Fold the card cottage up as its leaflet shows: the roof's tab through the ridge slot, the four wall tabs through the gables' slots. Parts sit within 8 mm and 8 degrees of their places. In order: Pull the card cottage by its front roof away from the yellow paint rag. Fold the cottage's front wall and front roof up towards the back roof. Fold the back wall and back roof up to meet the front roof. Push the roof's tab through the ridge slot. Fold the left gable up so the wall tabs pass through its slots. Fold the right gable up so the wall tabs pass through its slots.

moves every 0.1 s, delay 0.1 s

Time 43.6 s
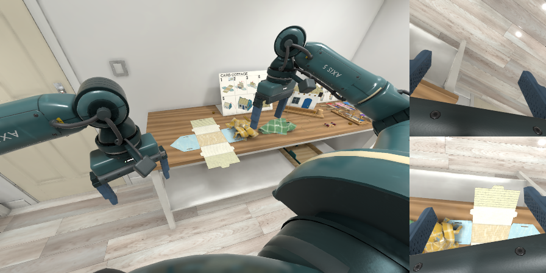C538 R551564351500600501417500444110e607542313 L463580299500600499417499444110e401532259 E467538

hold
B503498497
B512494490
B524489480
B536483471
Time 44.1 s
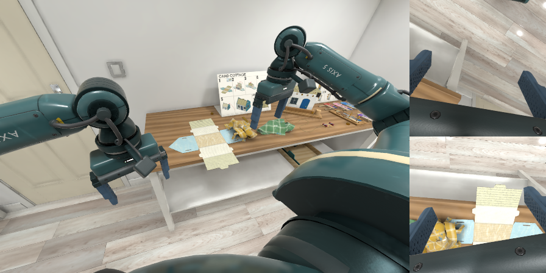C538 R551564351500600501417500444110e606542313 L463580300500600500417500444110e401532258 E467538

B546478463
B553474457
B557471453
B558470451
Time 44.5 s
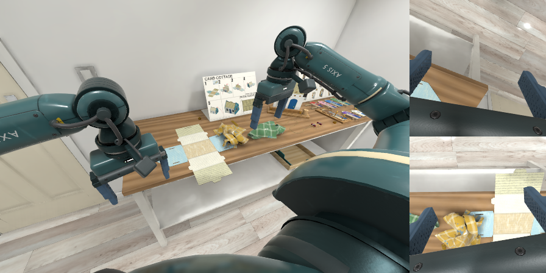C538 R551564351500600501417500444110e606542311 L463580299500600500417499444110e401532254 E467538

B557471452
B553473455
B547477461
B538481468
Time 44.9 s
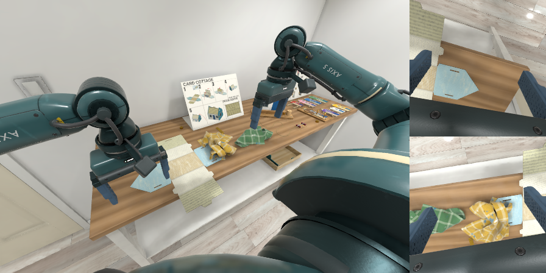C538 R551564351500600501417500444110e606542311 L463580299500600499417499444110e401532255 E467538

B527487477
B515493487
hold
hold
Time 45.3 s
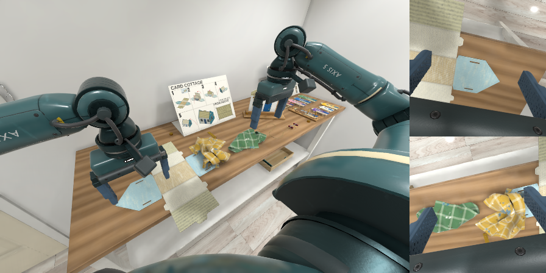C538 R551564351499600500417500444110e607542312 L463580299499600499417499444110e401532258 E467538

hold
hold
hold
hold
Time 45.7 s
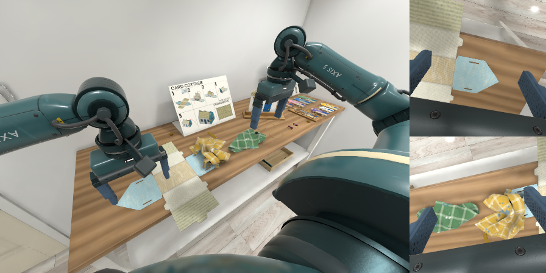C538 R551564351500600501417500444110e607542313 L463580299500600499417499444110e401532259 E467538

hold
E507502
E529509
E562519
E594529
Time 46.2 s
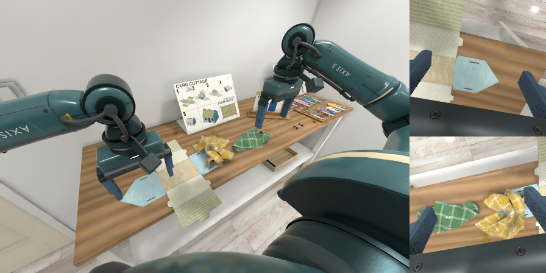C539 R557564348500600501414500449110e611542307 L467580302500600499414499449110e403532265 E470539

E614535
E615535
E595529
E561519
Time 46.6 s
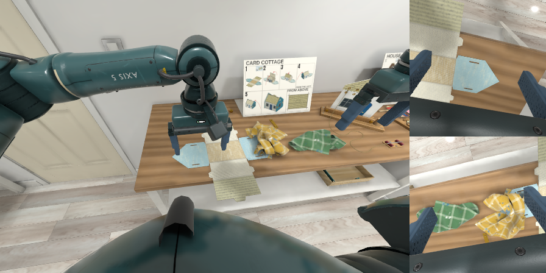C547 R604561313500600501400500492110e634539252 L502577310499600500400499491110e428529305 E496547

hold
hold
hold
hold
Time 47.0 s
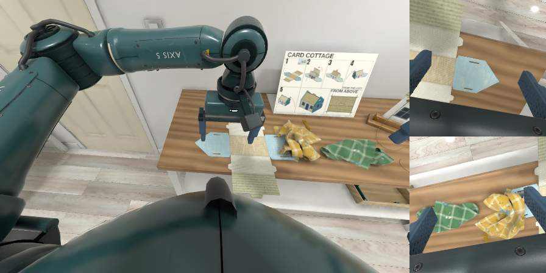C550 R615560297500600501400500507110e636538232 L515576310499600500400499507110e441528316 E504549

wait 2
R497502503500504502500 L500503496497497499500
R495504505501507503500 L499505492495495499500
R496504505 L499504493496496499500e498496499
Le497487498
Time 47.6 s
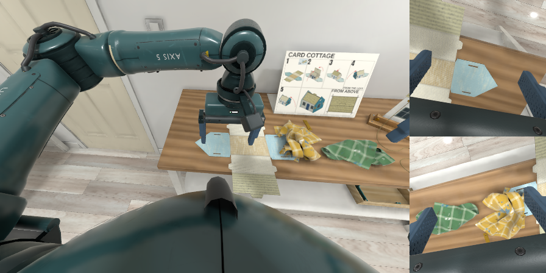C550 R614560298498600501401498512110e636539233 L515577308500600496400500503110e440529317 E504549

R499500500500501500460 L500500499499500500460e498481497
R492505508501510505460 L500507489492493498460e495495499
R481514519502523511460 L500517474482482496460e487515501
R473519528501532516460 L500523463475475494460
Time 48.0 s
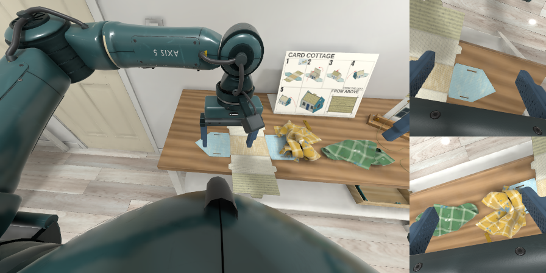C550 R613562299495600502402495519101e636539234 L515578306502600491400502498098e439525316 E504549

R470520531499536518460 L503521461472472494460
R469519531497537519460 L506517462470471493460
R470518530495536520467 L508516466470471493500
R471517531493536520500 L509514470470472493500
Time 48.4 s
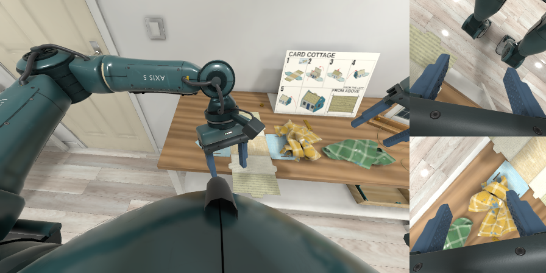C550 R603568309476597508422476557069e636546240 L516585292517591462407503465069e430538316 E504549

R471516531491535521500 L510511474471472493500
R471515531489534522500 L511509480471471493500
R472513530488533523500 L511508485471471493500
R473512530486531523500 L510509490471471493500e471536475
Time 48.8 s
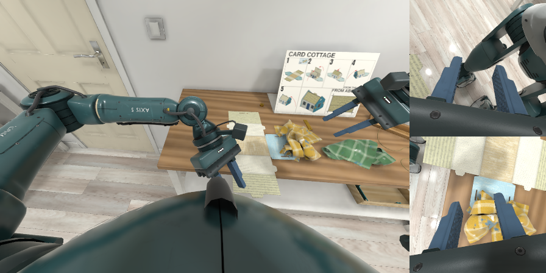C550 R589576324452586516475469592041e633554247 L520591279550563440432485428040e418555311 E504549

R474512530484529523500 L509509494471472493500e473534472
R474511530482528524500 L508509500471472493500
R475510529480527525500 L506510504470471493500
R476509529478525526500 L504511509471471493500
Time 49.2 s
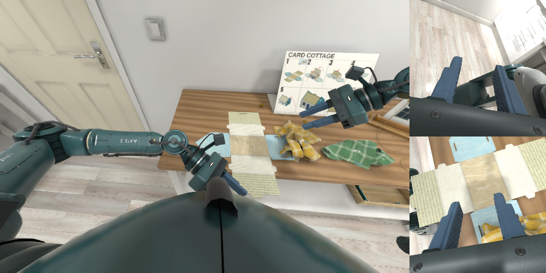C550 R578581337433571522524492597041e629562253 L524595276579532447462457418040e407571299 E504549

R477508529477523526500 L501513512471471493500
R478507528476521526500 L498515514471471493500
R479506528475519526500 L494518516471471493500
R480506527474517526500 L491520517472472493500
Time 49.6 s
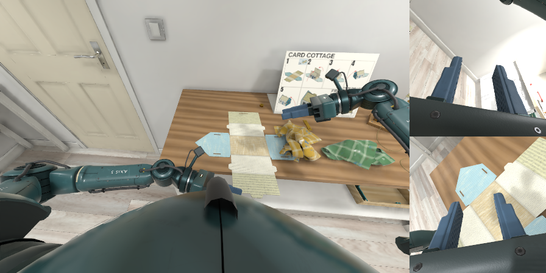C550 R568585349418551527549537579041e623571260 L525600280597506477489426433040e399586280 E504549

R481506527474514526500 L487523518472472494500
R482505526473512527500 L485527519472472494500
R483505526472510527500 L483533520472471493500
R485505525472508527500 L487540520474473494500
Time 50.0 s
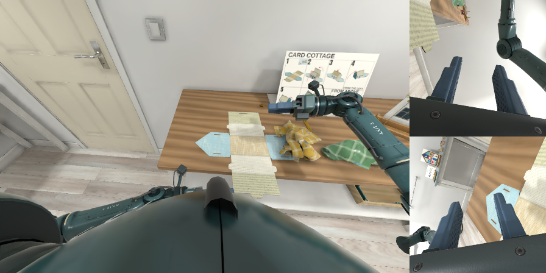C550 R560587360409528530539580546041e614578269 L520610288599497517502406467040e398599251 E504549

R487504524473506525500 L495547520478478495500
R490504520478504520500 L504543518486485496500
R493502513485502514500 L510534514493492498500
R496501507492501508500 L511521509497497500500
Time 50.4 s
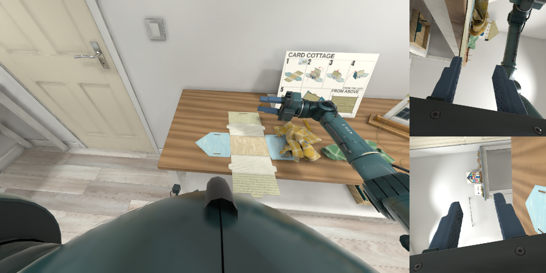C550 R554589370405506531509599509041e604582277 L518627296588499547501400498040e411608227 E504549

L508511505499499500500
hold
R500500500500500500500 L501501500
R500500500
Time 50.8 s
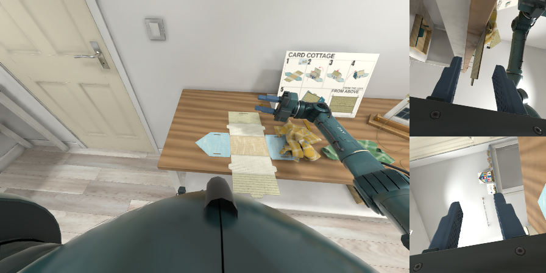C550 R553589371405502532502600501041e601582279 L521633298587500550500400500040e417610227 E504549

hold
L500500500
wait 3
Le496500505
hold
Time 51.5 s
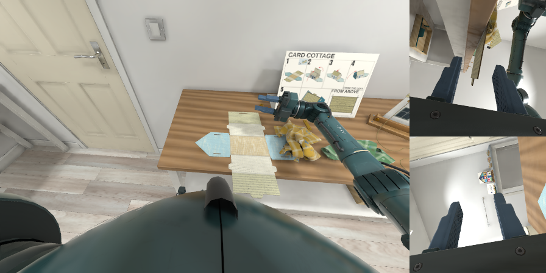C550 R553589371405502532502600501041e601582279 L521633298587500550500400500040e417610227 E504549

L502499499
L505497499500501499500
L513497503
L522497509500501499478e513507516
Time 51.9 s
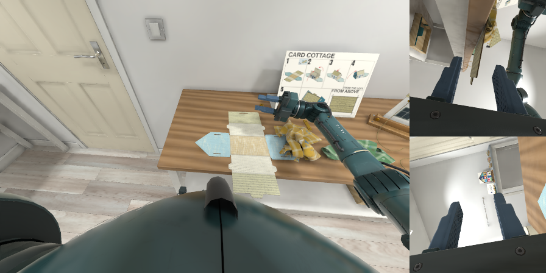C550 R553589371405502532502600501041e602582279 L522633298587500549500400500040e416610229 E504549

L526498511e517508520
L524499512e517506518
L516500509
L509499505
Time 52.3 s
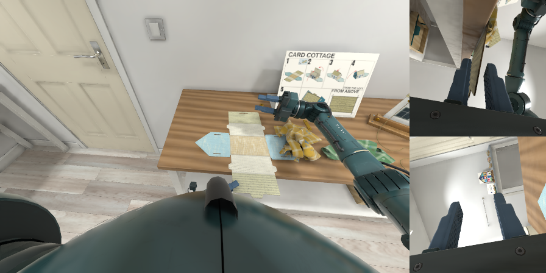C550 R553589371405502532502600501041e602582279 L531632302587499548499400500018e423613235 E504549

L503500502
L501500501
hold
L500500500500500500482
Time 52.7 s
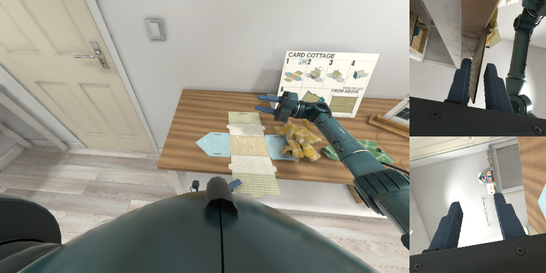C550 R553589371405502532502600501041e602582279 L534632304587499548499400500018e425614237 E504549

hold
hold
hold
hold
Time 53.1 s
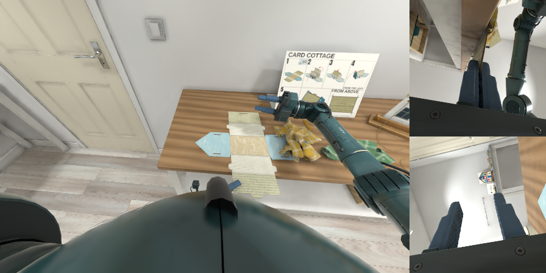C550 R553589371405502532502600501041e602582279 L534632304587499548499400500002e425614237 E504549

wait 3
L498500500
L495500500
L489500501
L484500501
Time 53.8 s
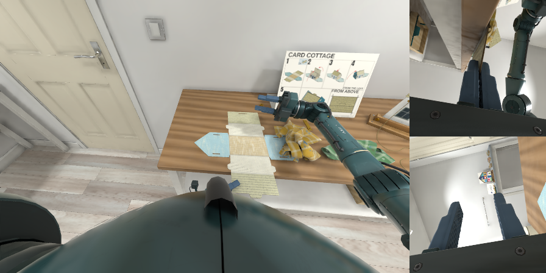C550 R553589371405502532502600501041e601582279 L532632304588499548499400500001e424613237 E504549

L481500502
L482500502
L487500501
L492500500
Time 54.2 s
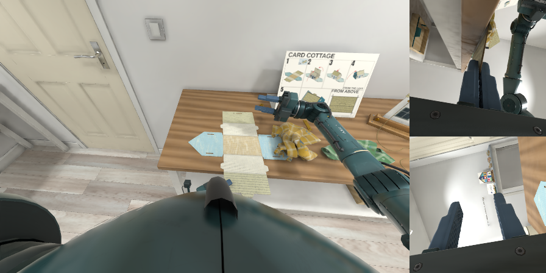C550 R553589371405502532502600501041e602582279 L526632304588499548499400500001e418612237 E504549

hold
hold
hold
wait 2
R501502498499500497540
